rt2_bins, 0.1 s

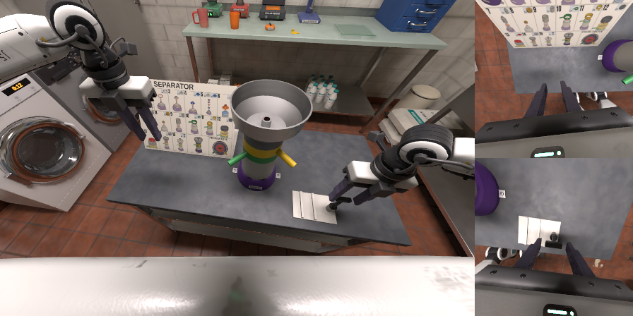R 327 -338 110, 0 0 -100, -17 -99 0, 64. L 468 256 249, 1 0 -100, -3 -100 0, 35. Base. Camera 143 0 589, 58 0 -81, 0 -100 0

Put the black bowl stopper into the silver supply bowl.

0 128 128 127 128 128 128 189 128 128 128 128 128 128 184 128 128 128
